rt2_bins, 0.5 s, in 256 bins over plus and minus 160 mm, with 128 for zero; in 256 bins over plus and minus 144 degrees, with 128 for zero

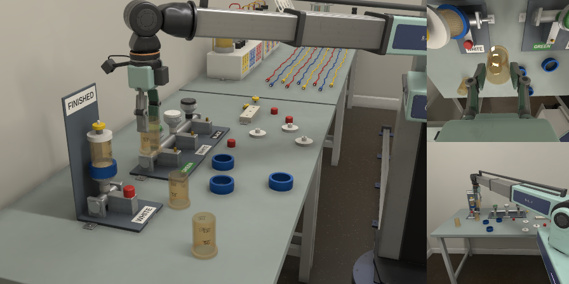R 621 -692 191, 0 0 -100, -100 1 0, 45. Base. Camera 1538 -229 560, -88 -30 -38, -32 95 0

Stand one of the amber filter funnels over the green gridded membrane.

0 43 91 142 128 128 128 151 128 128 128
